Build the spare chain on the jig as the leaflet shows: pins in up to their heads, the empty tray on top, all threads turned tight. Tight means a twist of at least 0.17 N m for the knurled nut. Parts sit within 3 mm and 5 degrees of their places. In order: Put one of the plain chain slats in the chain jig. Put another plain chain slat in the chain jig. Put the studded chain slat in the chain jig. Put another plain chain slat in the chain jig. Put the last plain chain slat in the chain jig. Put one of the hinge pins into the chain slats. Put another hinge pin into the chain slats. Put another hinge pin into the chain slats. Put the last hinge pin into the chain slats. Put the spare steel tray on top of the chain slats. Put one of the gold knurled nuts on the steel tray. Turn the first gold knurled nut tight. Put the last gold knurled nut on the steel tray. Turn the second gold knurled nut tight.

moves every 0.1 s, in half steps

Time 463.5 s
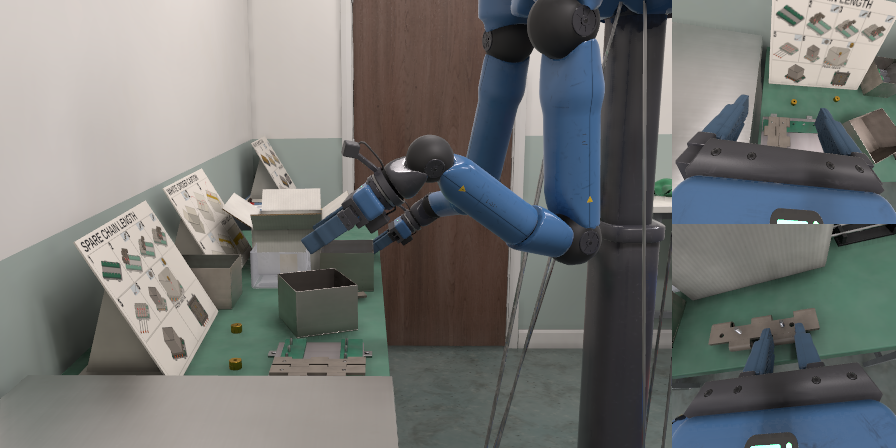C511 R522620766418557503504500600031e588559691 L488561537419557512514500599094e601565555

R500504500
R500506500
R501510499
R501508499
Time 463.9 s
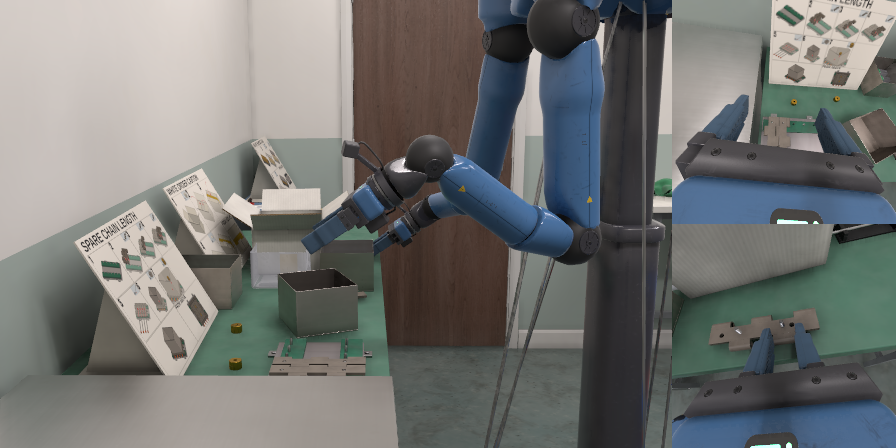C511 R522621766418557503504500600031e588559692 L488561537419557512514500599094e601565555

R500504500
R500502500
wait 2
R500502500500500500515
hold
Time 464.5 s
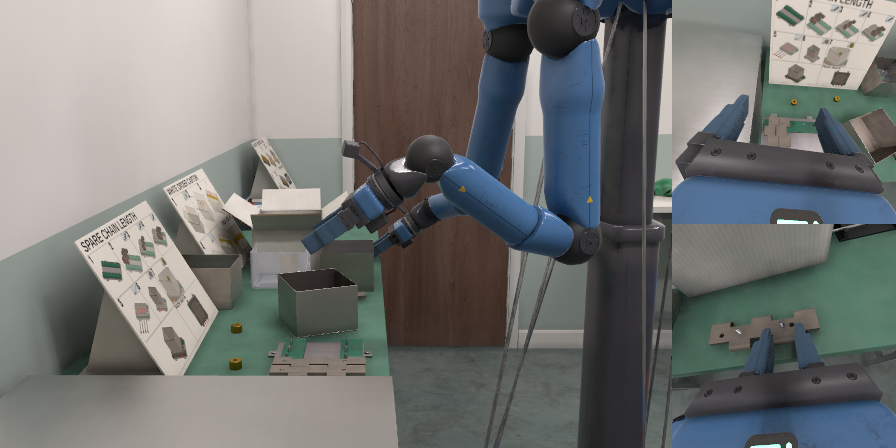C511 R522622766418557503504500600031e587559692 L488561537419557512514500599094e601565555

hold
hold
hold
hold
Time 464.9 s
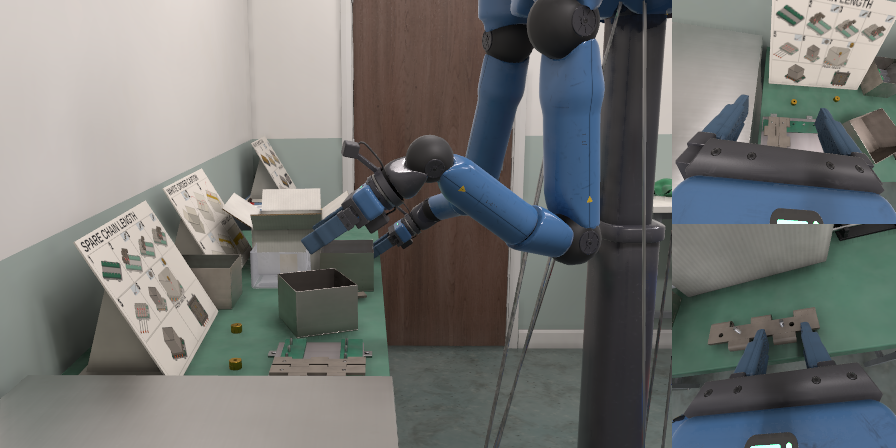C511 R522622766418557503504500600046e587559693 L488561537419557512514500599094e601565555

R501494499
R504488498
R511480500
R523470499
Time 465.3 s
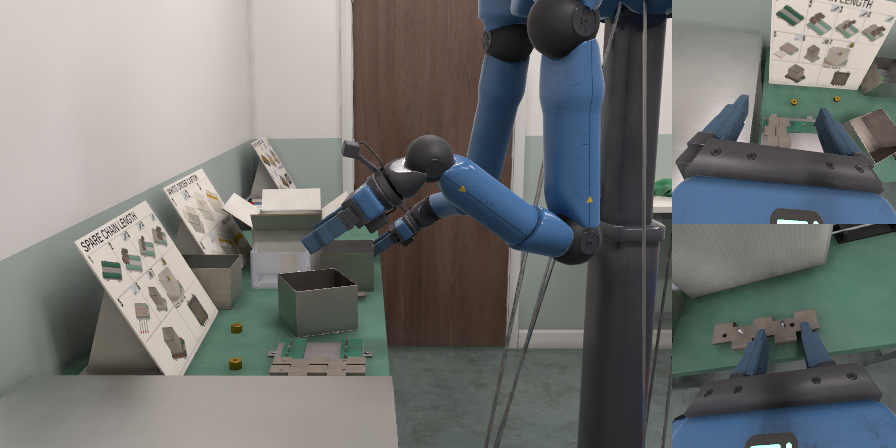C511 R523620766418557503504500600046e588559691 L488561537419557512514500599094e601565555

R528466499504496498500
R528466499515490495500
R518472495528478491500
R505480494542466484500
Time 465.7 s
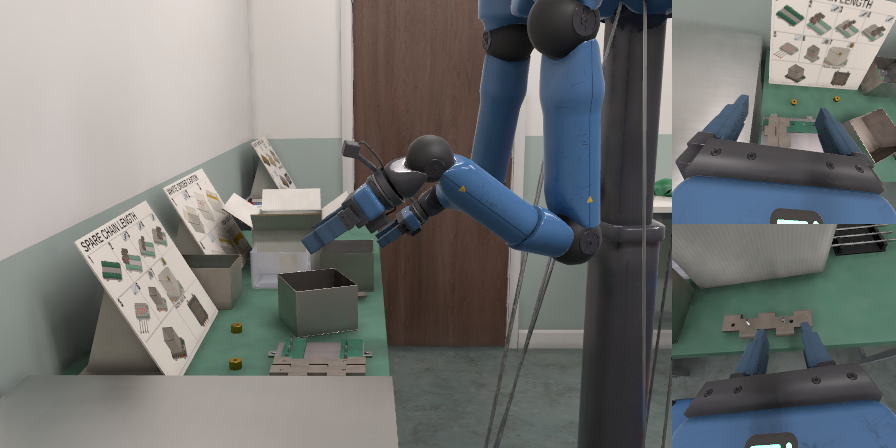C511 R528613766420560503495488599046e590561687 L488561537419557512514500599094e601565555

R494488495553456481500
R490496493560446480500
R488500492559442478500
R490500493557440477500
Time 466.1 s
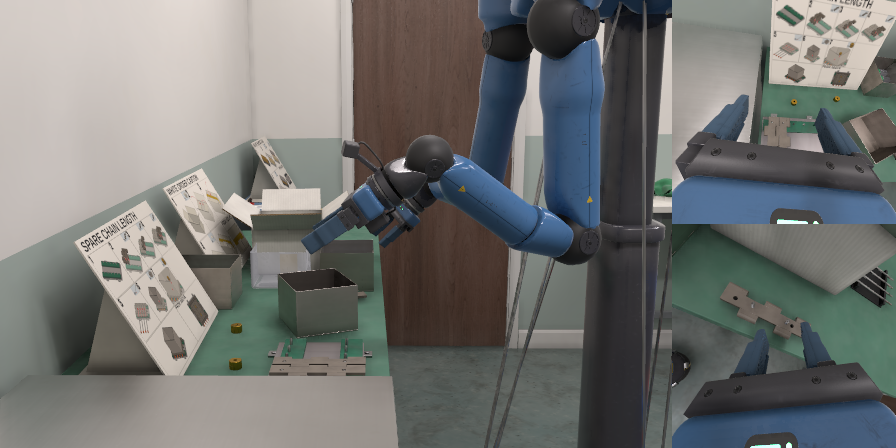C511 R527611764430571502454453575046e589561686 L488561537419557512514500599094e601565555

R490500493557436477500
R491500492553434478500
R491500492550432479500
R491500492549430477500
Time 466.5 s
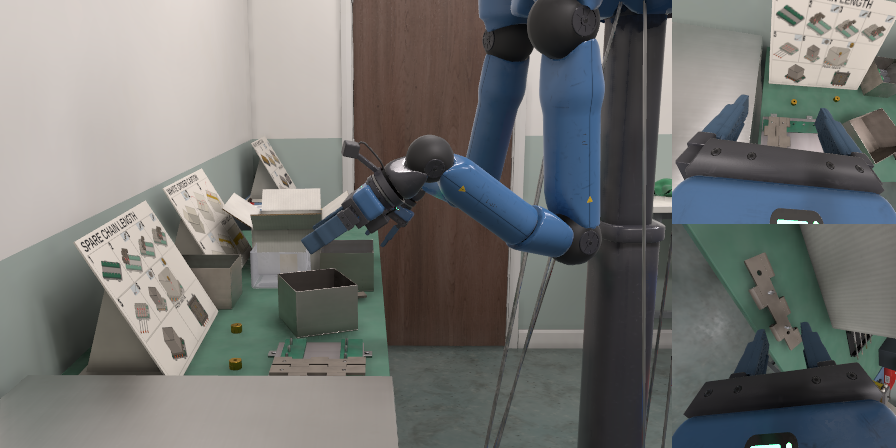C511 R525612763441580502423442527046e586561686 L488561537419557512514500599094e601565555

R491502492546428477500
R491500492542426479500
R493498493539424479500
R493498493536424479500
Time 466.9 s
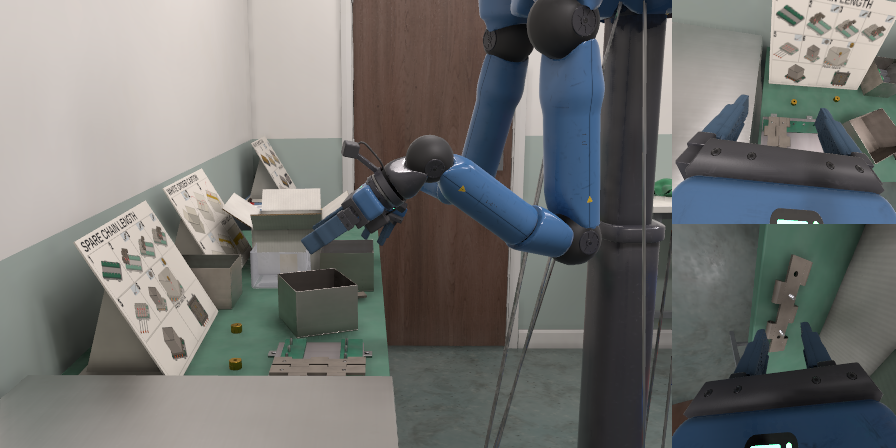C511 R523612761456590501420462454046e582560687 L488561537419557512514500599094e601565555

R491500492533422479500
R491500492530420476500
R490500493526422478500
R487504493521426481500
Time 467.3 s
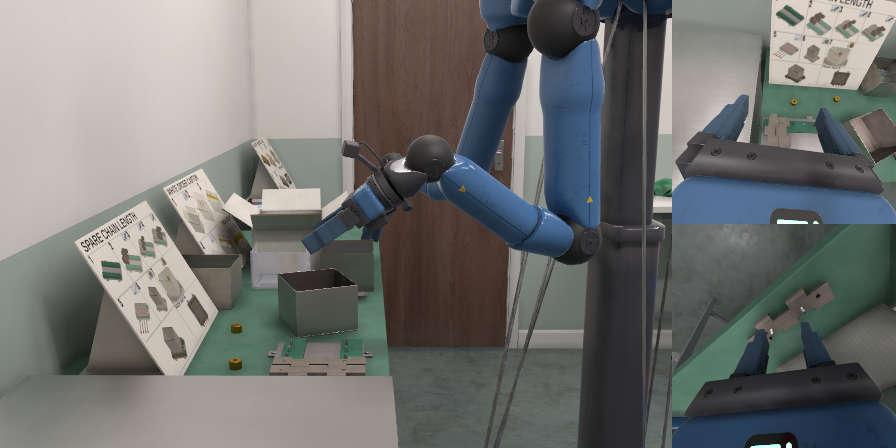C511 R521612759471596501459489409046e578558689 L488561537419557512514500599094e601565555

R486510495515438484500
R483514498511454488500
R483516498507472493500
R484514499
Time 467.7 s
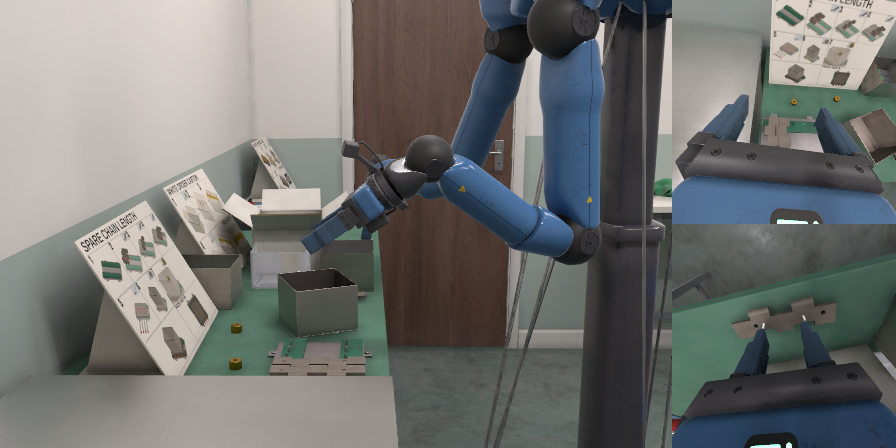C511 R517615758480598501494500400046e573556692 L488561537419557512514500599094e601565555

R490510499500498500500
R497504500
hold
hold
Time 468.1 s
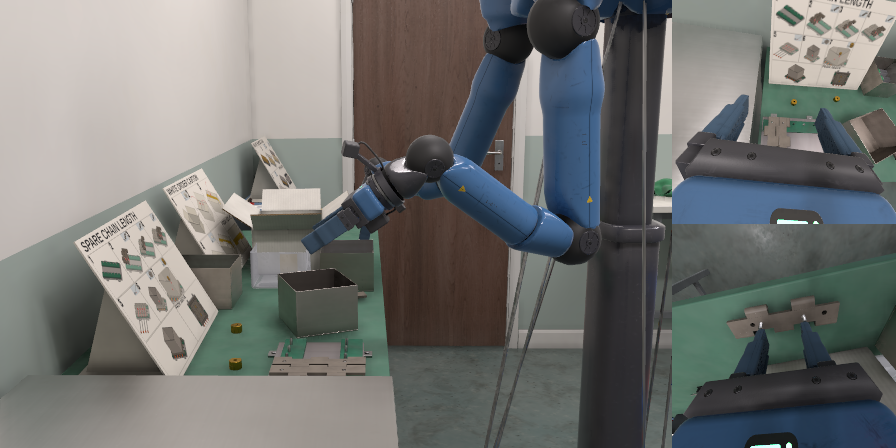C511 R516616758480598501495500400046e573556692 L488561537419557512514500599094e601565555

hold
hold
R494506500
R487516502
R480526503501500499500
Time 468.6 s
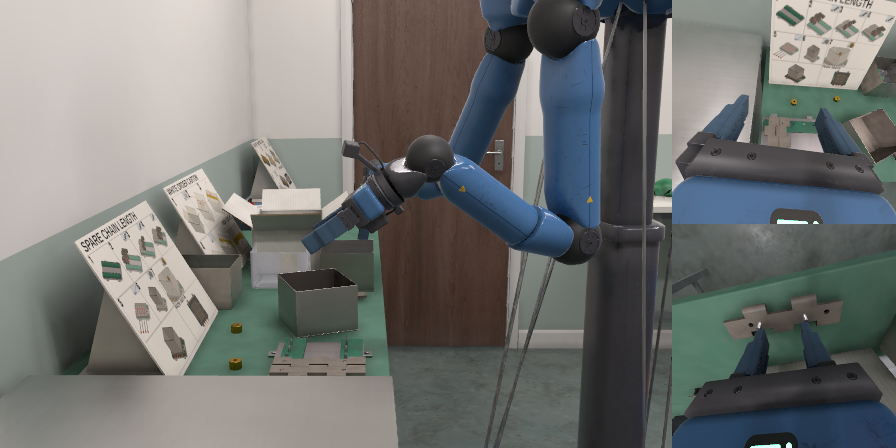C511 R514618758480598500495499400046e572555693 L488561537419557512514500599094e601565555

R476534502
R484542496
R489548498501500499460
R491548497501500499460
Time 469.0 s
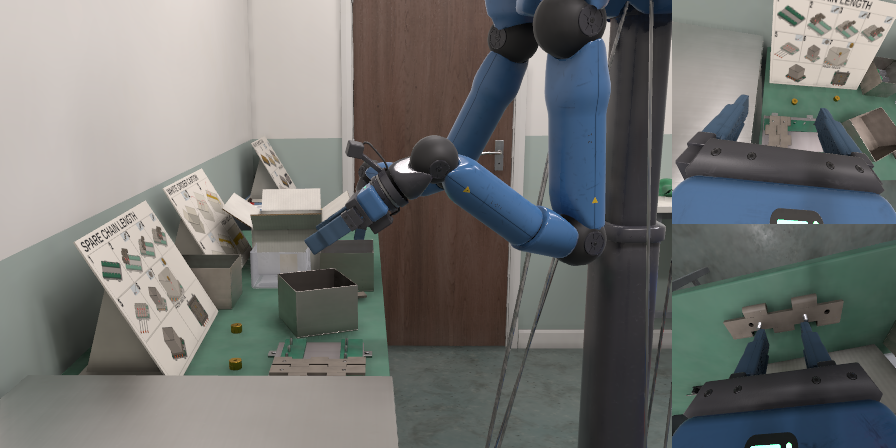C511 R512618759481598501495500400046e569553696 L489560536419557512514499599094e602565555

R491548497500500500460
hold
R499548499503500497468
hold
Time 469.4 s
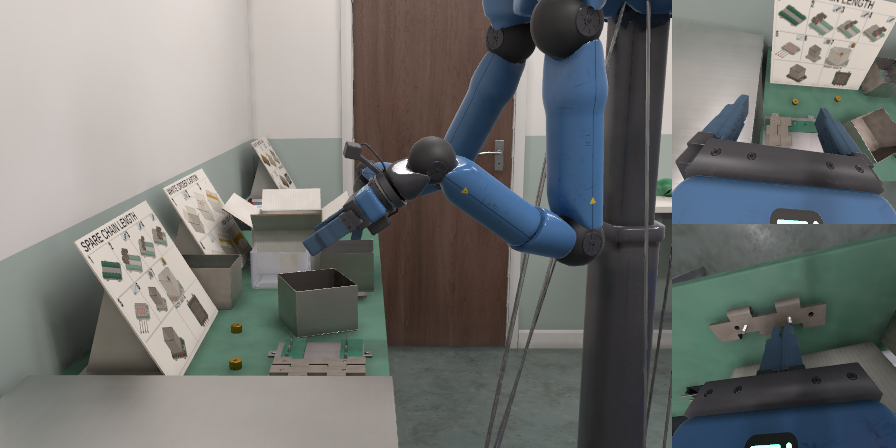C511 R509618758481598500496499400000e568552696 L488561535419557512514499599094e601565555

hold
hold
hold
hold
